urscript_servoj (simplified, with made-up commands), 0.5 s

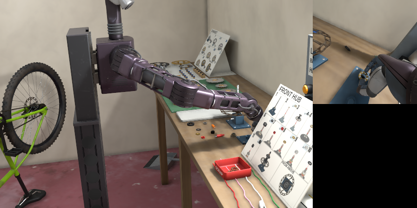R joints 65 54 -81 71 94 -34 13, 599 -270 34, -1 37 -93, 100 4 0, 12, tips 15 21 91, 14 55 92, 5 37 58, -8 34 52, -18 33 47. Torso joints 662. Base. Camera -22 -1746 673, 12 94 -30, 99 -15 -6
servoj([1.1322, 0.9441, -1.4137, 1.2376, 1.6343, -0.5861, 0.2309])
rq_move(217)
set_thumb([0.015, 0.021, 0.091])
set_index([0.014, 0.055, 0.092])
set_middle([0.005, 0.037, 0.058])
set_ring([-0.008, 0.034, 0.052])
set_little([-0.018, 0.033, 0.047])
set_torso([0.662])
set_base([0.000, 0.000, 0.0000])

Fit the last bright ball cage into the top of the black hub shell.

servoj([1.3181, 0.9947, -1.3652, 1.4032, 1.6343, -0.8257, 0.2872])
rq_move(229)
set_thumb([0.014, 0.023, 0.090])
set_index([0.015, 0.051, 0.091])
set_middle([0.005, 0.037, 0.057])
set_ring([-0.008, 0.035, 0.051])
set_little([-0.017, 0.034, 0.046])
set_base([0.000, 0.000, 0.0002])
